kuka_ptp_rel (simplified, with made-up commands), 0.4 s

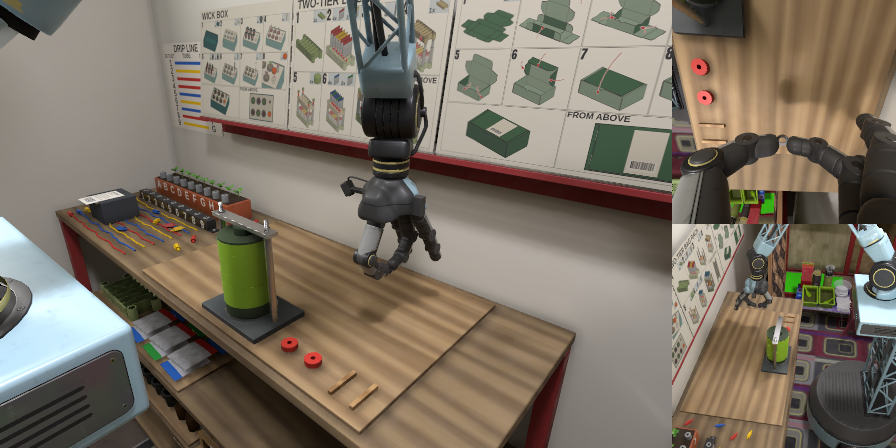R joints 20 38 22 116 -28 30 25, 643 -23 911, 1 -1 -100, 100 -4 1, 8, tips 0 -18 158, 30 101 173, 0 13 160, -30 108 170. Torso joints 556. Base. Camera 81 -400 1275, 69 62 -38, 66 -75 -2

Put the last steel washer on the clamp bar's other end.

PTP_REL {A1 -3.52, A2 -7.88, A3 2.44, A4 6.84, A5 3.40, A6 0.61, A7 4.14}
GRIP(0.0)
SET_ring({ring_x 0.0, ring_y -5.0, ring_z 2.5})
